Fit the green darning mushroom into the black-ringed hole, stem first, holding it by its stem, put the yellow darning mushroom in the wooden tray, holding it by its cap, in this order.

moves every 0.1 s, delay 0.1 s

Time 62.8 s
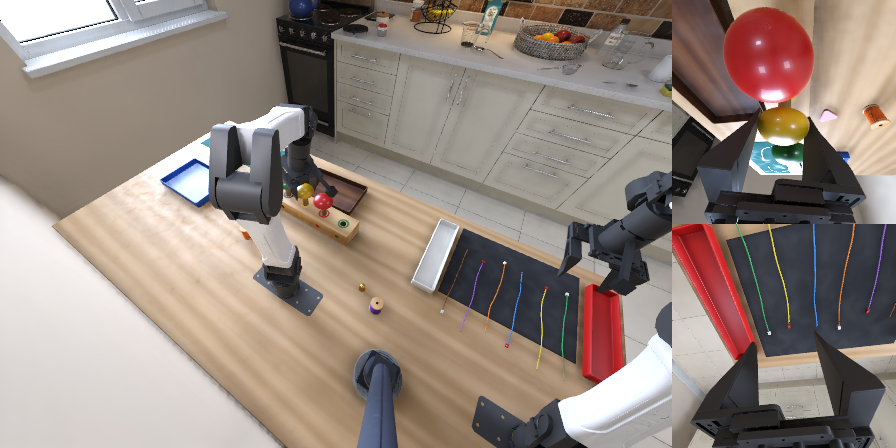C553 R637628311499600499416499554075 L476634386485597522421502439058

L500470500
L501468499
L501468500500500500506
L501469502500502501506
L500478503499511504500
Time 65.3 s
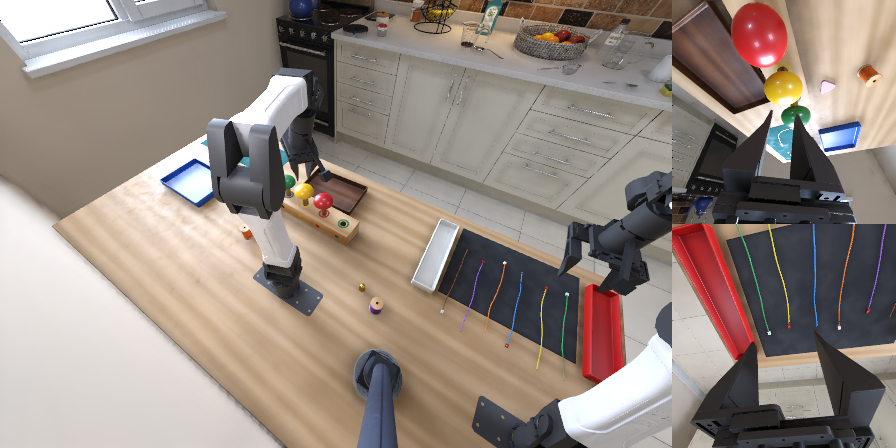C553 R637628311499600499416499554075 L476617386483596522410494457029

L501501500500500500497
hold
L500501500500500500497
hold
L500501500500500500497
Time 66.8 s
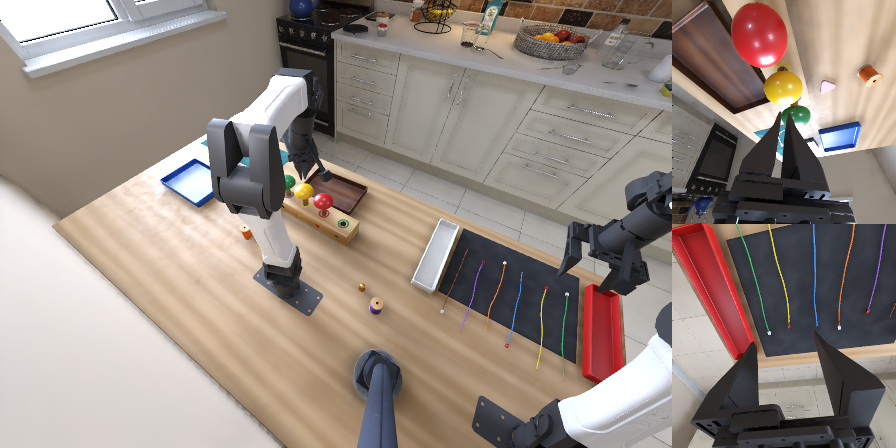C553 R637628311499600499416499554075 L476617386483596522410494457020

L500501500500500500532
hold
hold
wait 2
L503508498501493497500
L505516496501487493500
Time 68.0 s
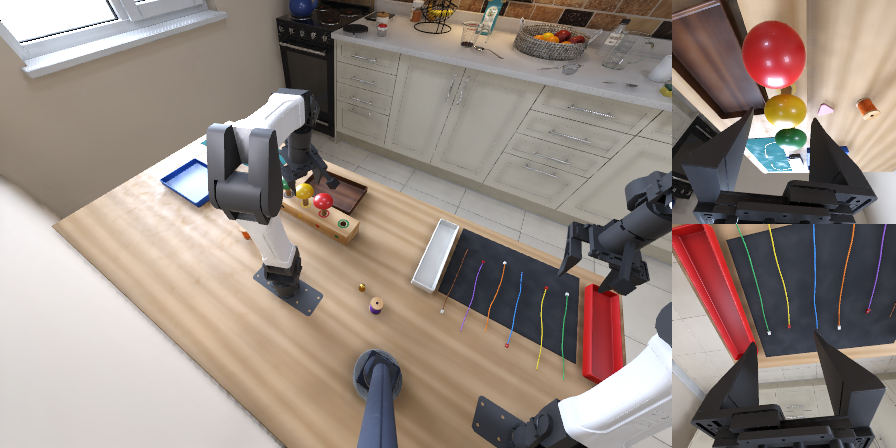C553 R637628311499600499416499554075 L478628385488597520420502440075

L496522503
L498516501
hold
hold
L500505499499500500460
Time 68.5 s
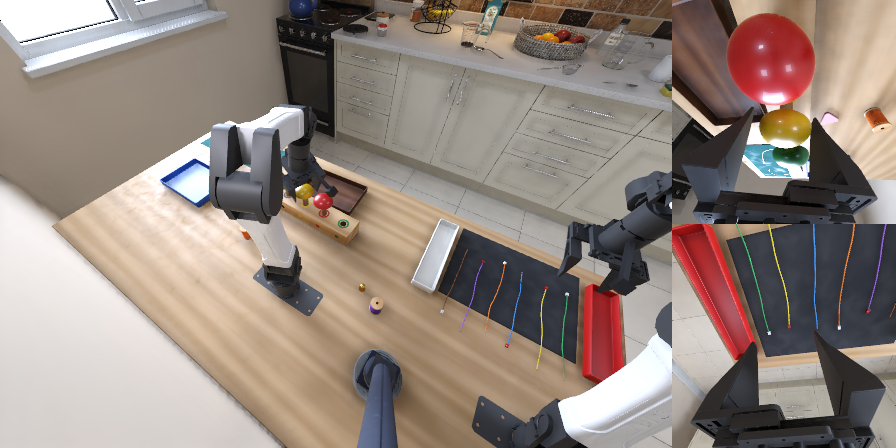C553 R637629311499600499416499554075 L477635386488597521421503439075

L500505499499500500460
L499504499498500499460
L499504499499500499490
L500504499499500500490
L500504499499500500490
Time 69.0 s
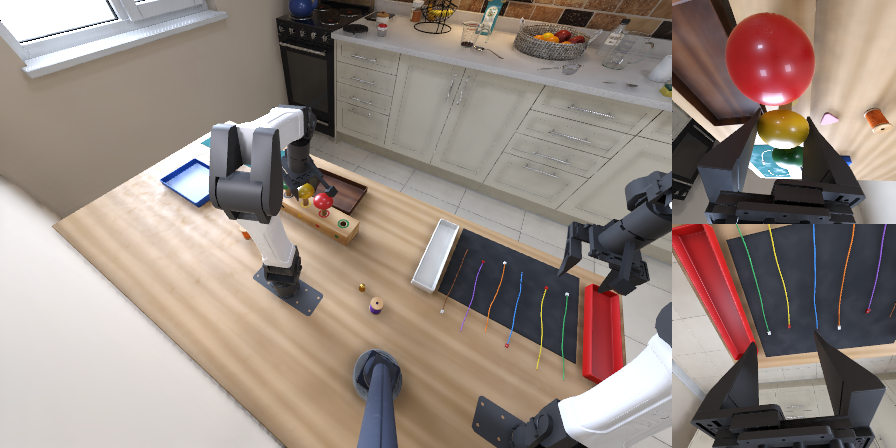C553 R637629311499600499416499554075 L476635386488597521421503439058

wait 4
L500493499499500500506
L501482500
L501472499
L501468499
L501467499499500499500
L500468499499502500500
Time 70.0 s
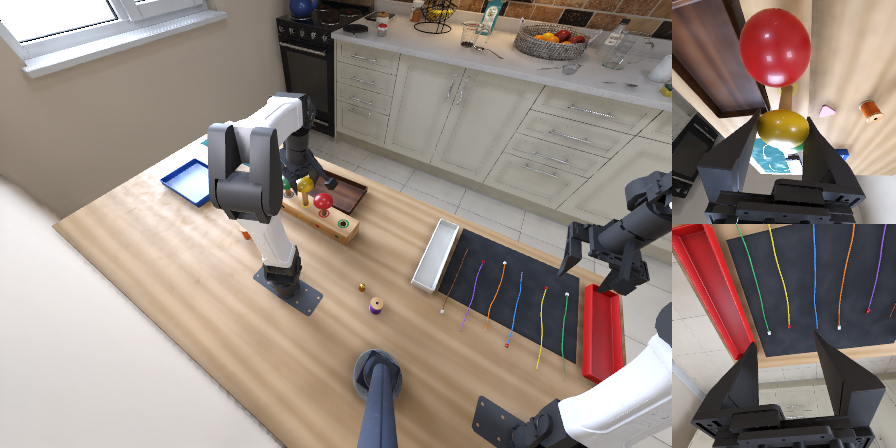C553 R637629311499600499416499554075 L477627386488597521421503439058

L500478499498511504500
L499489500497522509500
L502496503495533512500
L504498506495539513500
L506499511495541512500
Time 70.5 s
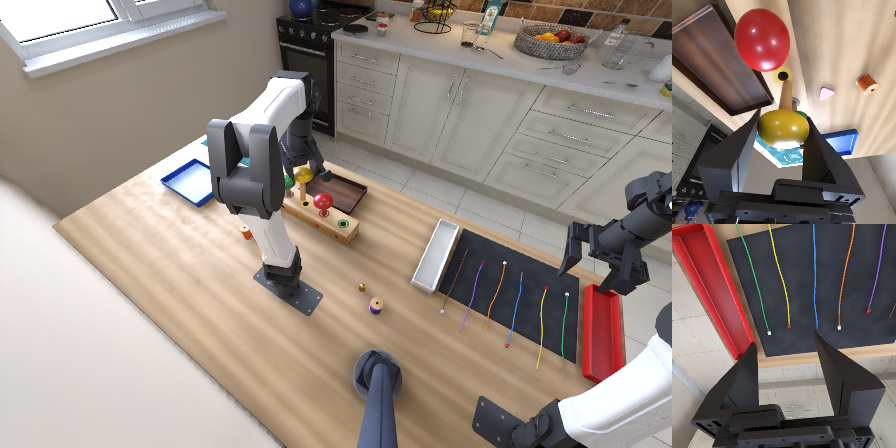C553 R637629311499600499416499554075 L477619385485597520409494459058

L507500514496541512500
L509500517496541513500
L510500517496541514500
L509501517494541514500
L509502517493540515500
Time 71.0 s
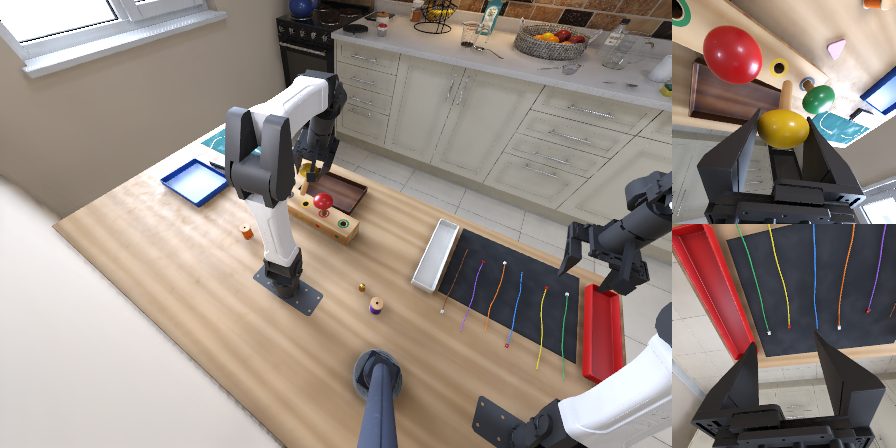C553 R637629311499600499416499554075 L480619390480595523407474525058

L509503517491540516500
L510503516490540516500
L510504517489539516500
L511505517489539516500
L513508519488539516500
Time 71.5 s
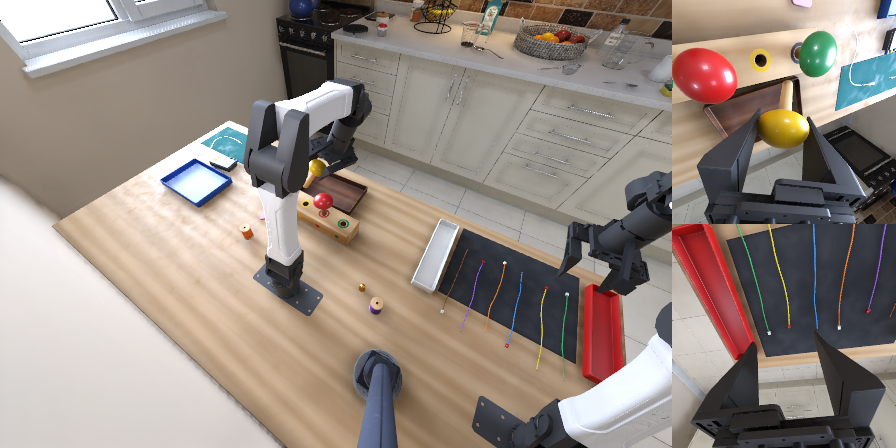C553 R637629311499600499416499554075 L484622396473593523448466579058

L516510521488539516500
L518514523488539516500
L518517522487539516500
L516520520487536515500
L513521516487532514500
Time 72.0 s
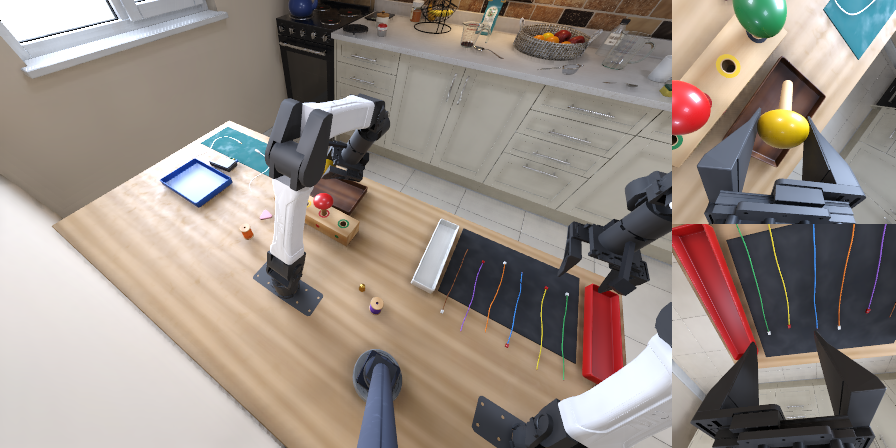C553 R637629311499600499416499554075 L491628404465591523513481597058

L508518511490524512500
L504514506492517509500
L502509503495510507500
L501506501
L500504500499503503500
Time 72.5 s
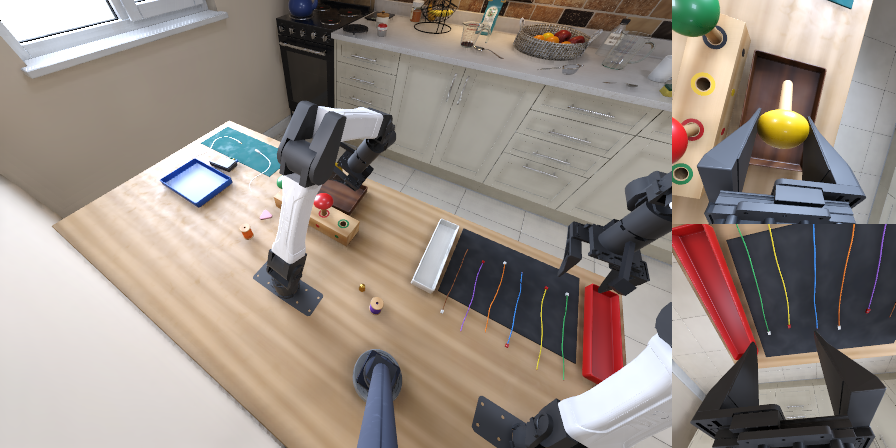C553 R637629311499600499416499554075 L495634409460589522547499588058

hold
hold
hold
L497511501501500502500
L496521501502499502500
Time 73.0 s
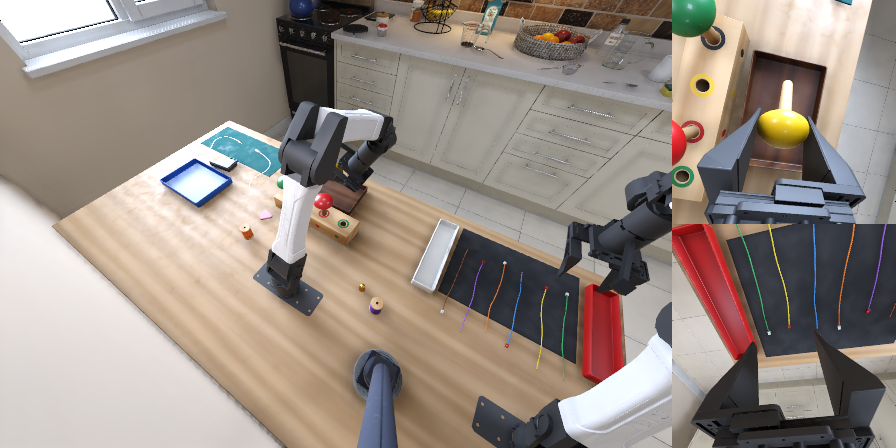C553 R637628311499600499416499554075 L495635409460589522549500587058

L500525499
L505524497
L508523495
L510524493500500501500
L509526493
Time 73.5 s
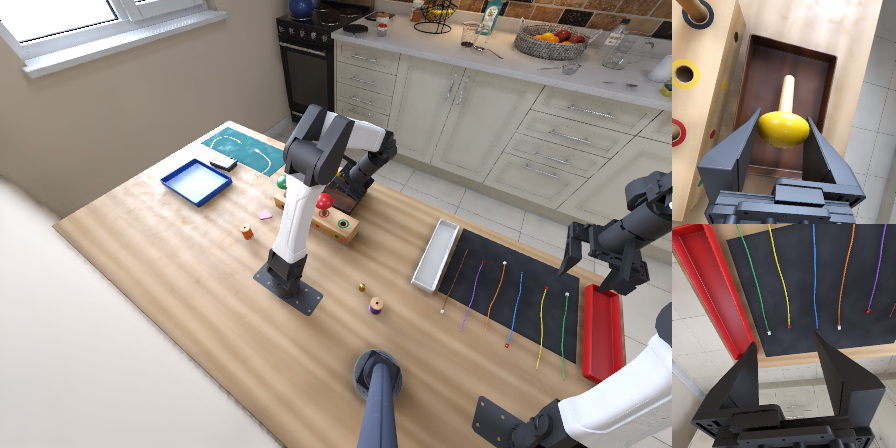C553 R637629311499600499416499554075 L498644408460588523548499588058

L507527494
L506527494499499500500
L505524495
L503519496
L502514497
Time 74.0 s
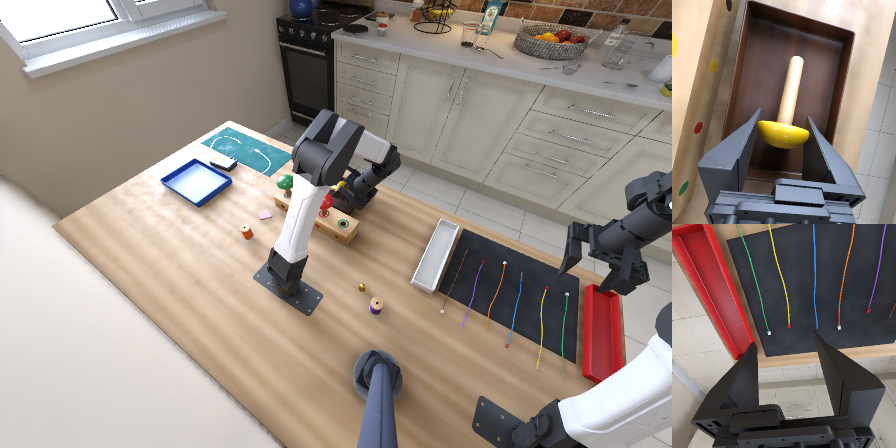C553 R637629311499600499416499554075 L501653406460588524548498588058

L501512497498500500500
hold
hold
L502513497498500500517
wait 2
L501508497
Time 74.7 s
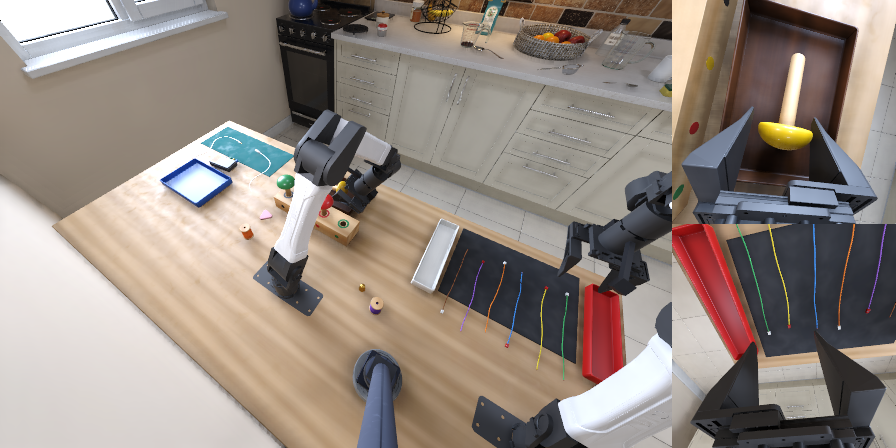C553 R637629311499600499416499554075 L501654406459588523548499588075

L502499497
L505484497500500500500
L509470497
L512458497502500498500
L513450497
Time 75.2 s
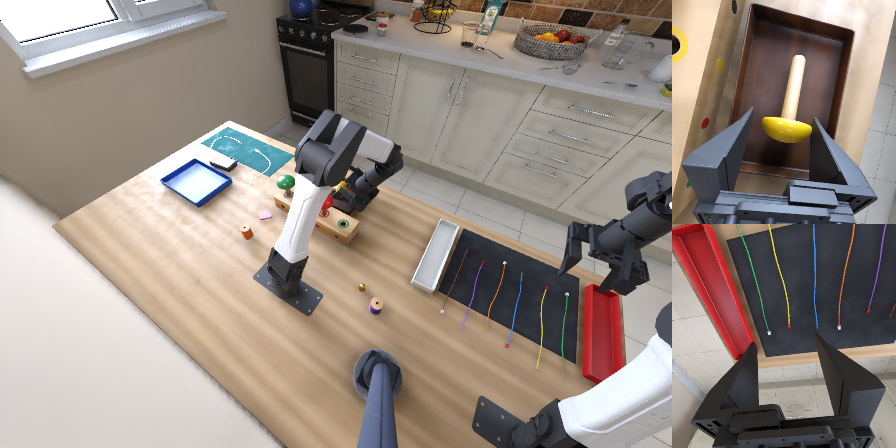C553 R637629311499600499416499554075 L502649405457588522548502588075

L511444496
L509448496
L507459496
L505473497
L504484498
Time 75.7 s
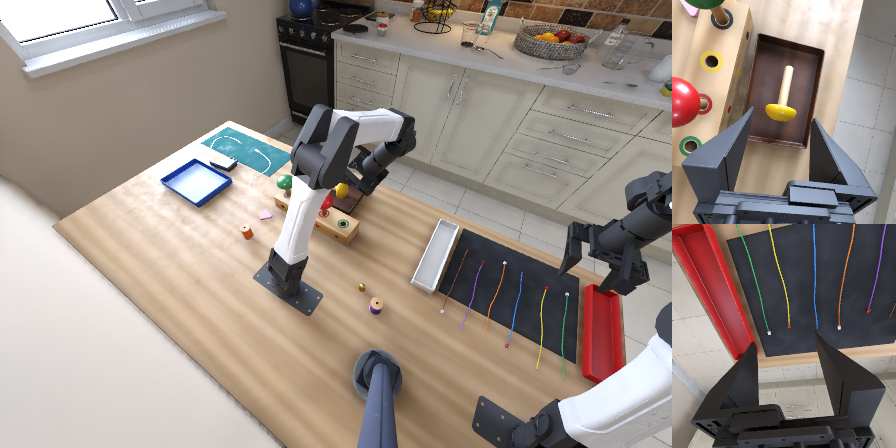C553 R637629311499600499416499554075 L505630403458588523548500588075

hold
hold
hold
hold
hold
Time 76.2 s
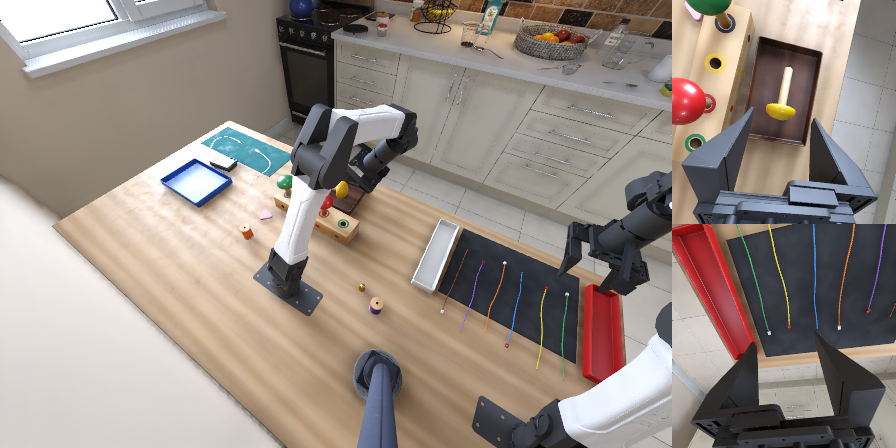C553 R637629311499600499416499554075 L505628403458588523548500588075

hold
hold
hold
hold
hold
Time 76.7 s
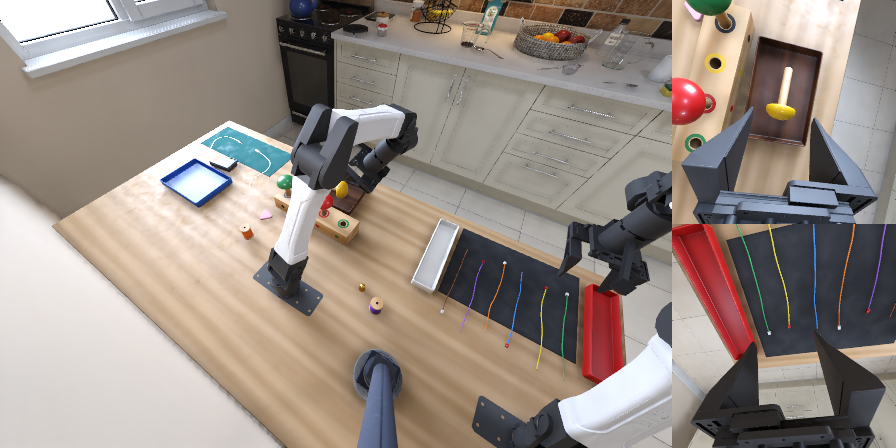C553 R637629311499600499416499554075 L505628403458588523548500588075

done
